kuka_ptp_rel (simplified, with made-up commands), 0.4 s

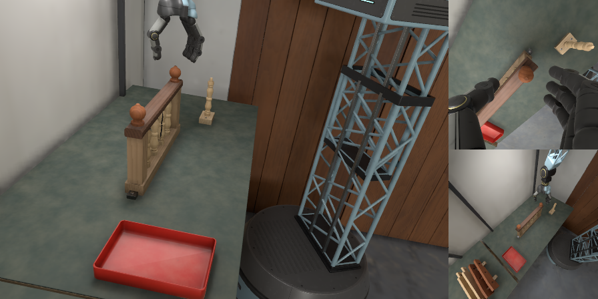R joints 3 46 -13 117 29 20 126, 612 -137 290, 1 -1 -100, -97 -26 0, 87, tips 0 -56 176, 30 54 178, 0 54 178, -30 54 178. Torso joints 809. Camera 772 954 571, -28 -83 -49, -96 25 13

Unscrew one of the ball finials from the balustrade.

PTP_REL {A1 -0.17, A2 0.86, A3 -0.07, A4 -0.40, A5 0.17, A6 -0.11, A7 0.15}
GRIP(83.8)
SET_thumb({thumb_x 0.0, thumb_y 1.6, thumb_z 0.0})
SET_index({index_x 0.0, index_y -2.3, index_z 0.0})
SET_middle({middle_x 0.0, middle_y -2.3, middle_z 0.0})
SET_ring({ring_x 0.0, ring_y -2.4, ring_z 0.0})
